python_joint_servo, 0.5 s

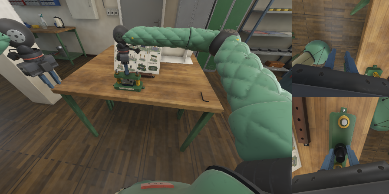R joints 100 30 -92 102 -81 91 163, 753 -18 990, 0 0 -100, -100 3 0, 34. L joints 107 67 -93 122 102 -97 -64, 623 340 1031, 0 0 -100, 86 -50 0, 26. Torso joints 550. Camera 143 -15 1314, 71 -16 -69, -21 -98 0
right.servo_j([1.752, 0.525, -1.604, 1.772, -1.414, 1.593, 2.850])
right.gripper.move(0.034)
left.servo_j([1.876, 1.169, -1.621, 2.131, 1.788, -1.698, -1.123])
left.gripper.move(0.026)
torso.move(0.550)

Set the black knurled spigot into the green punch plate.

right.servo_j([1.751, 0.525, -1.604, 1.773, -1.415, 1.593, 2.843])
right.gripper.move(0.046)
left.servo_j([1.876, 1.169, -1.621, 2.132, 1.789, -1.699, -1.123])
